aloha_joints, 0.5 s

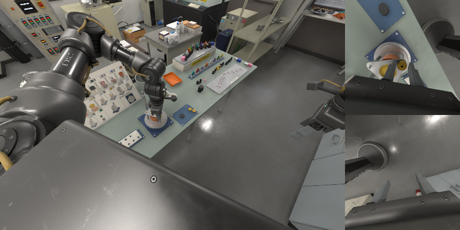R joints 127 41 -123 115 -72 22 98, 479 -310 1181, 0 0 -100, 88 -48 0, 69. L joints 98 36 -120 122 -66 -7 -80, 428 255 996, 0 0 -100, -95 -31 0, 31. Torso joints 864. Base. Camera 115 30 1548, 51 23 -82, 41 -91 0
[1.718, 0.633, -2.089, 2.130, -1.143, -0.125, -1.388, 0.29, 2.212, 0.709, -2.146, 2.002, -1.256, 0.377, 1.718, 0.63, 0.864, 0.000, 0.000, 0.000]

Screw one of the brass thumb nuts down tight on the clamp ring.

[1.690, 0.645, -2.043, 2.126, -1.180, -0.128, -0.316, 0.29, 2.213, 0.710, -2.146, 2.003, -1.256, 0.377, 1.718, 0.63, 0.864, 0.000, 0.000, 0.000]
